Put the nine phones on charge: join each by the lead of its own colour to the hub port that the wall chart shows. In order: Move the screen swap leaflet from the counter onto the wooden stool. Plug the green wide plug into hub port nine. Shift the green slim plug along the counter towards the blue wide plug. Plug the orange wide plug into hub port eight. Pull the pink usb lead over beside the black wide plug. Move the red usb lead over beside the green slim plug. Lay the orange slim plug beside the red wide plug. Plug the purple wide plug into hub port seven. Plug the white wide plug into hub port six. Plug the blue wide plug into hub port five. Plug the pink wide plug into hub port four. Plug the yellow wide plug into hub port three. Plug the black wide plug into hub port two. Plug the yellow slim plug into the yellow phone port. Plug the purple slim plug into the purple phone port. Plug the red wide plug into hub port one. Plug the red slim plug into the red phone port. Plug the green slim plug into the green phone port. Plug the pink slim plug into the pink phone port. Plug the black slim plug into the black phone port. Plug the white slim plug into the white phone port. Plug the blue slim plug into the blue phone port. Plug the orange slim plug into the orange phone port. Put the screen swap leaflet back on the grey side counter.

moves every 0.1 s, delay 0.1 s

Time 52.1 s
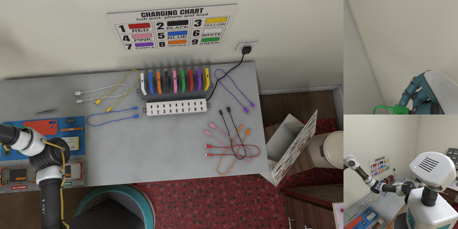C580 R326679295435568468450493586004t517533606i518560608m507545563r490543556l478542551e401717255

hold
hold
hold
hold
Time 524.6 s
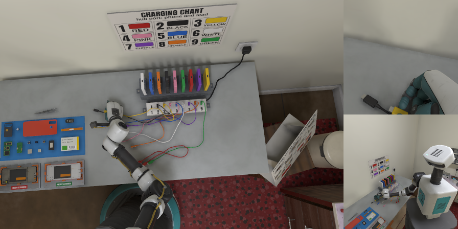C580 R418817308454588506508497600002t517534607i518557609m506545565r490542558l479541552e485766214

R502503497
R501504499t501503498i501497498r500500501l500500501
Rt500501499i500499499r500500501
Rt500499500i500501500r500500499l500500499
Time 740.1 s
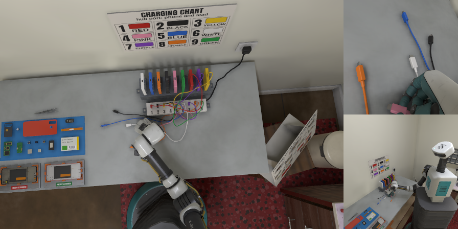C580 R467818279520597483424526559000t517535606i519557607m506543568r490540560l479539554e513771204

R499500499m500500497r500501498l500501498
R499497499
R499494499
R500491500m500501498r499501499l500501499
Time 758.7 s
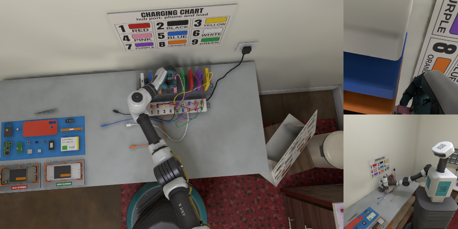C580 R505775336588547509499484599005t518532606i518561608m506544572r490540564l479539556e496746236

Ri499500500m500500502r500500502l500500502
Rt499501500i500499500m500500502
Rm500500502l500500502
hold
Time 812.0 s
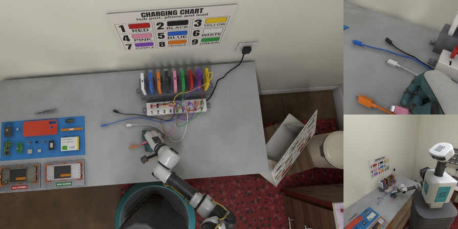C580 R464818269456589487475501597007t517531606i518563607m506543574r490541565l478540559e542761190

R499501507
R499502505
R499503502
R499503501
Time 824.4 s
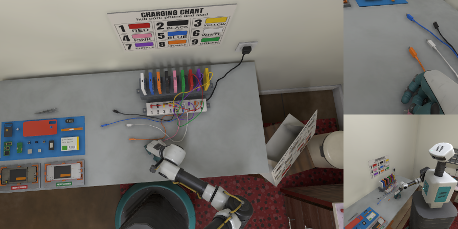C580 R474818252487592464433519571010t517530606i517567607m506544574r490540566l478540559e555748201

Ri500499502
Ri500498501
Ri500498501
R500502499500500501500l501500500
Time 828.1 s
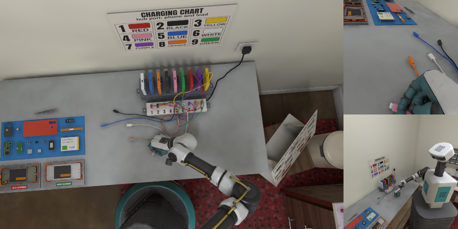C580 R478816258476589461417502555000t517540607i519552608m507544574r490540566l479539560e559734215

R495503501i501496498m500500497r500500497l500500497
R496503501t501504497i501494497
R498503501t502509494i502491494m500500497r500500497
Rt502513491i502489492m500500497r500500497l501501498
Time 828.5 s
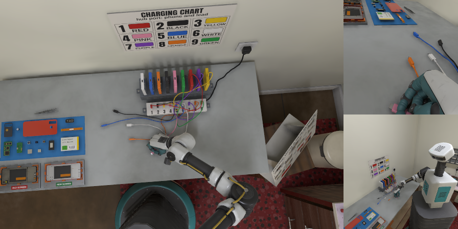C580 R476817258476589462417502555000t517540607i519550607m507544571r490540563l478539557e557738213

Rt502513492m500500497l501501498
Rm500500497r500500497l501501498
Ri502489493m500500497r500500497l500501498
Rm500500497l500500498
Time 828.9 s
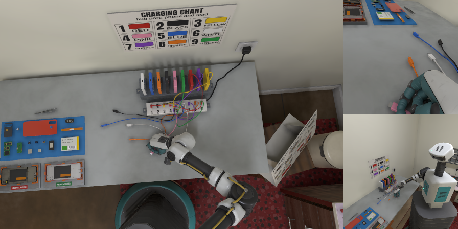C580 R476817259476589462417502555000t518540606i520550607m507544568r490540560l479540555e557738213

Rt502511494i502490494m500500497r500501497l500500498
Rt501509495i501492495m500500497l500501498
R499501500t501507496i501494496l500501498
R498500500499501500500t501506497i501495497m500501498r500501499
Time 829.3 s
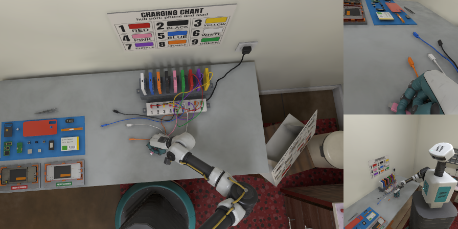C580 R476817258476589462417502555000t518540606i520550607m507544564r490541557l478541552e557738213

R497500500498502501500i499496498r500501499
R497501500t501505498i498497498r500501499
R497501501t501504498i499497498r499502499
R497501501i500497498r499501500
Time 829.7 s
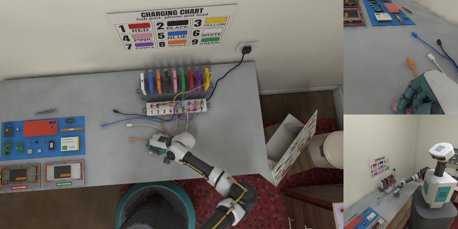C580 R475817259475588460418502556000t517540606i520550607m507545563r490542556l478541551e557739213

R498502500t500503498m500500501
Rt500502499i500499499m500500502r500499502l500500501
R499502499t500500499i499503500m500500504r500499504l501498503
Rt500498500i499506501m500497507r500498508l501498507
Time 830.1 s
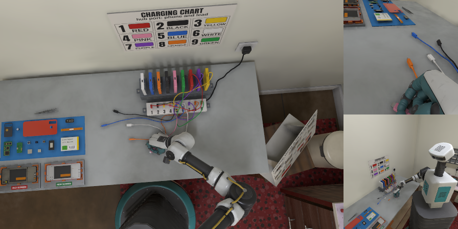C580 R475817259475588460418502557000t517540606i519551607m507545564r490542557l478541552e556739213

Rt500497500i499507501m499499508r500499505l500499504
R499502500i499506502l500500502
Rt501497500i499507502m499501504r500500502l500500502
Ri499507502m500500502l501499503
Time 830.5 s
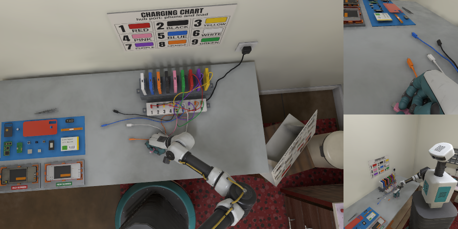C580 R475817259475588461418502557000t517536606i519556607m506544573r490540563l478540557e556740213

R500504499m500500502r500500502
R500505499t500499500i499505502r500500502
R500506499r500500501
R500506499i498504504
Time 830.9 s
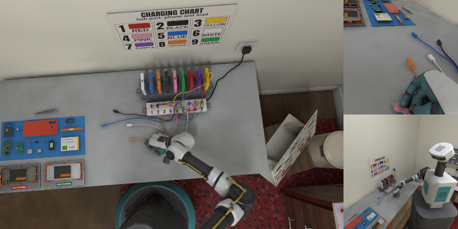C580 R475818259474588461417501556001t518535606i519559606m506544574r490540566l479539560e556740213

R500507499
R501508499i498504505
Ri498505506
hold
Ri498506507
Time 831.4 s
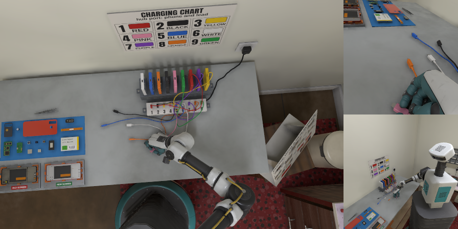C580 R474818259474588461417501556001t518535606i519558605m506544574r490540566l479539560e555741212

Ri498507507
R502508498
Ri498508508
R502507498499501499500i497508508
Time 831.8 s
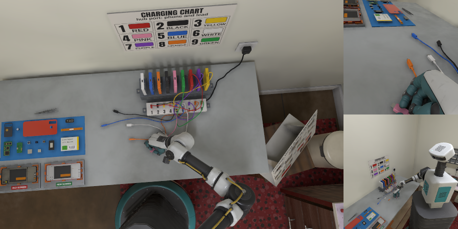C580 R474818259474588461417501556001t518535606i519557606m506544574r490540566l479539560e555741212

R502505498498501498500i497509508
R501504498498501498500i497509508
R501503498i497509507
hold
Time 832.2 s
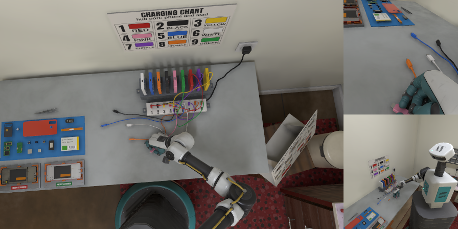C580 R475817259474588461418502557001t518535606i518558608m506544574r490540566l479539560e556740213

hold
hold
R499504499
R499503499i498509504
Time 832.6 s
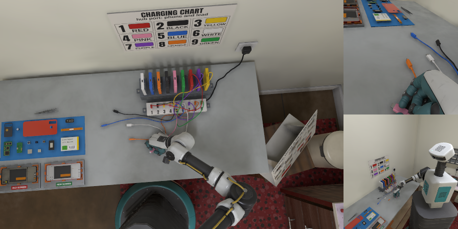C580 R475817259475588461418502557002t518535606i518559609m506544574r490540566l479539560e556739213

R500503499499499500500i498508503
R500503499
Ri499505502
hold
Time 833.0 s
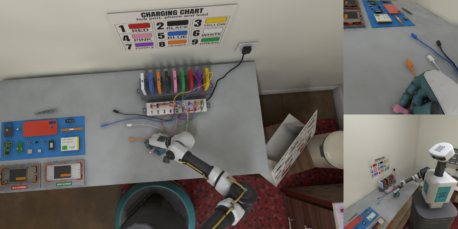C580 R475816259475588460418502557004t518535606i517563610m506544574r490540566l479539560e556738214

Ri499502501
Ri499501501
Ri499500500
Ri500499500
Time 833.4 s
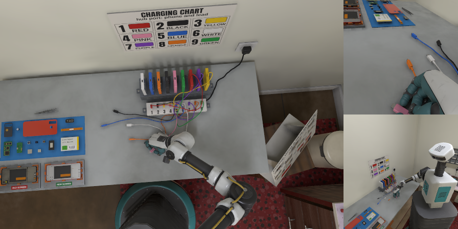C580 R475817259475588460418502557004t518535606i517563610m506544574r490540566l479539560e556739213

hold
R500502499501501499500i500499500
R500501499i500498500
R499500500500503500500
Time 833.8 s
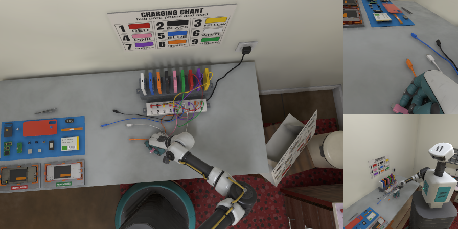C580 R475817259475588461418502557003t518535606i518561609m506544574r490540566l479539560e557738213

R498501501500505500500i500498499
R497501501500507500500
R497501501500507500500
R498501501500505500500i500499499
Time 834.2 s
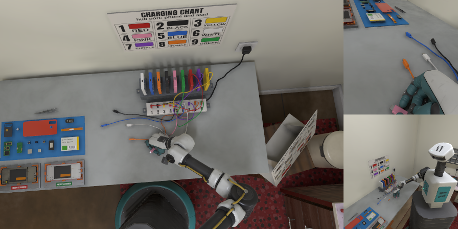C580 R474817260472588462423502563002t518535606i518560609m506543574r490540566l479539560e557739212

hold
hold
hold
R499502499
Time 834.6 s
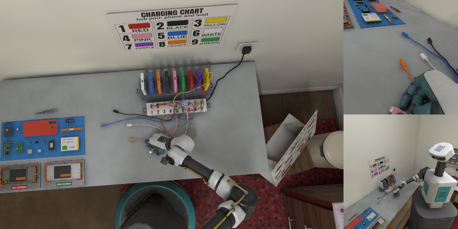C580 R474817260471588463425502566002t518535606i518560608m506543574r490540566l479539560e557739211

R499504499
R500505500
R500505500
R499505500
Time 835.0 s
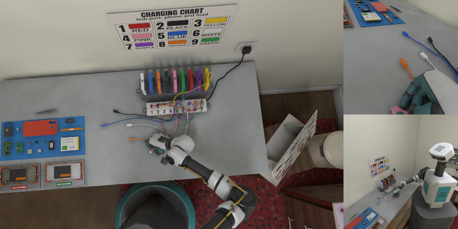C580 R474818260471588463425502566001t519536605i518560608m506544574r490540566l479539560e557740210

R499506500t498499502
R499501500
R500500499t497498503
Rt497498503
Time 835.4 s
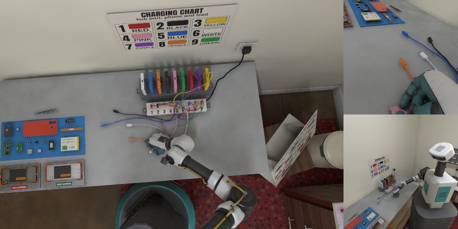C580 R474817260471588463425502566000t518536605i518560608m506543574r490540566l479539560e557741210

Rt498498503
Rt498497503
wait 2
Rt498496503
R500502499501500500500t498494503i500501500
R500501499t498492503i500502500
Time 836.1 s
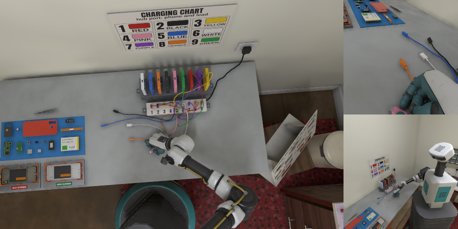C580 R474817260471588463425502566000t518536606i518560608m506543574r490540566l479539560e557740210

hold
Rt499493501
Rt501499499
R499501499t502503498
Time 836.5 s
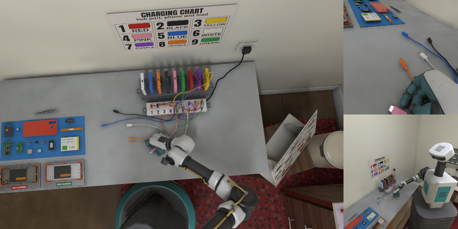C580 R474817260471589464425501566009t516529609i518561608m506544574r490540566l479539560e557740210

R500502499
R500503499
R500505499
R499505499
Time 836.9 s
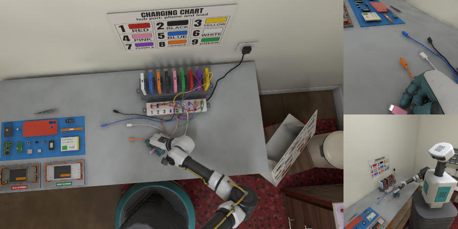C580 R475818260470589464425501566006t518531607i518561608m506544574r490540566l479539560e557740210

R499505500
R499503500
hold
Rt499501500
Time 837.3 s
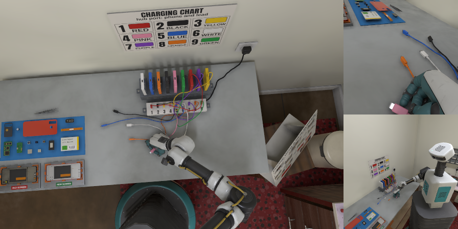C580 R475819260470589464425501566006t518531607i518561607m506544574r490540566l479539560e557741209

Ri499501501
Ri499500501
Rt499505500i500496501
R500503500499500500500
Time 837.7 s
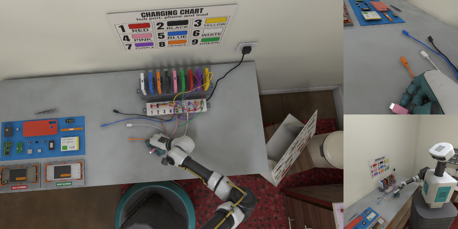C580 R474819260470589464425501566005t518532606i518561607m506544574r490540566l479539560e557741209

Rt500504500i501495500
R500504499t500500499i500498499
Rt501503498i501496498m500500498r500500498l500501498
Rt501506497i501494497m500500497r500500497l501500497
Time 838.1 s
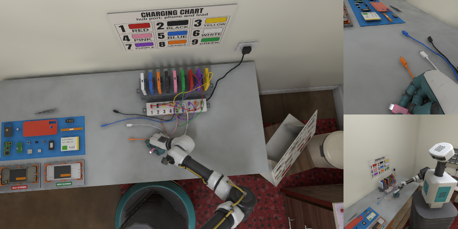C580 R474819260470588464425501566002t518534607i518559608m506544574r490540566l479539560e556741210

Rm500500497l501500497
Ri501494497m500500497r500500497l501501497
Rm500500497r500500497l501500497
R500501498m500500497l500500498
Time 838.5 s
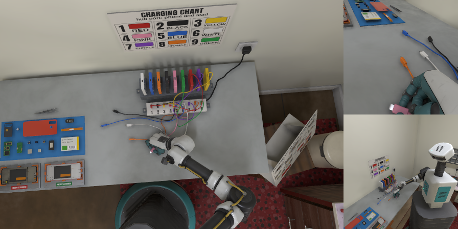C580 R474819260470588464425501566001t518535606i519559608m506544571r490540563l479539556e556741210

R500497498m500500497r500500497l500500498
R500491499
R499486500t500503499i500495498m500500497r500501497l500501498
R499489499t500501499i500497498
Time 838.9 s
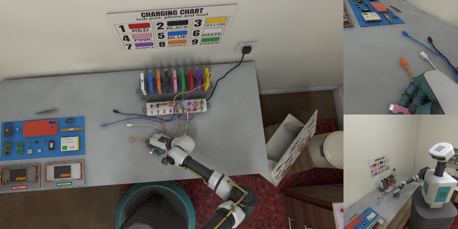C580 R475817260470588464425502566001t518535606i519559608m506544567r490540559l479540554e558739211

Rm500501499r500502499
Rr500501501l500501501
Rm500500501
hold
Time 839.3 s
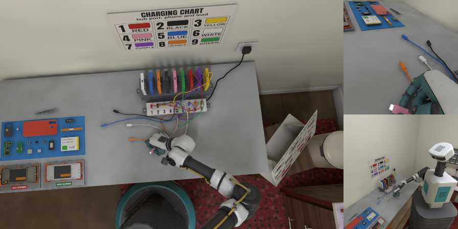C580 R475814260470588464425502566002t517534606i518559608m506544565r490542558l478541553e559735213

R496500502499504500500
R491498506499510500500
R485496509499517500500
R480495511499522500500
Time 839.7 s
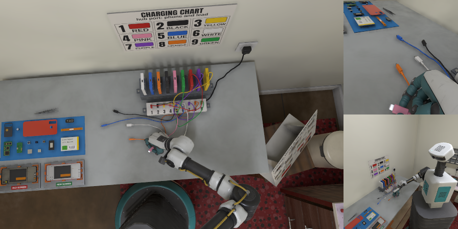C580 R472813262467588465431503572002t517534606i518559608m506544566r490542559l478541553e559737211

R480496511499523500500t501503499l501499500
R483498510499520500500i501496499l501500500
R485500509499517500500i501497499
R485502509499515499500t500502500
